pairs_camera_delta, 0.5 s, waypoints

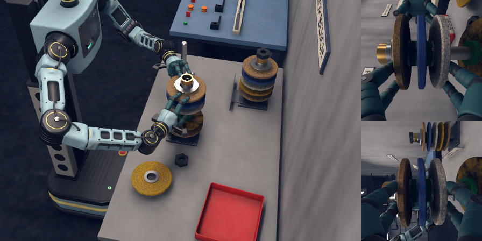R 4 -54 1519, 51 -58 63, -6 71 70, 69, tips 19 -41 131, 19 43 131, -19 43 131, -19 -42 131. L 14 -149 1609, 39 72 -58, -5 65 76, 69, tips 19 42 130, 19 -43 131, -19 -43 131, -19 42 131. Base. Camera 1291, 2 -69 -73

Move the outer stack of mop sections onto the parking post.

R: position x=+5 y=-86 z=-72 rotation rx=+0.0 ry=+0.3 rz=-0.3 grip=-15 thumb thumb_x=+0 thumb_y=+32 thumb_z=-8 index index_x=+0 index_y=-49 index_z=-16 middle middle_x=+0 middle_y=-50 middle_z=-16 ring ring_x=+0 ring_y=+48 ring_z=-15 | L: position x=+5 y=-86 z=-72 rotation rx=-0.1 ry=+0.2 rz=-0.2 grip=-15 thumb thumb_x=+0 thumb_y=-33 thumb_z=-8 index index_x=+0 index_y=+49 index_z=-16 middle middle_x=+0 middle_y=+49 middle_z=-16 ring ring_x=+0 ring_y=-49 ring_z=-16 | base forward=+0 left=+0 turn_left=+0.0
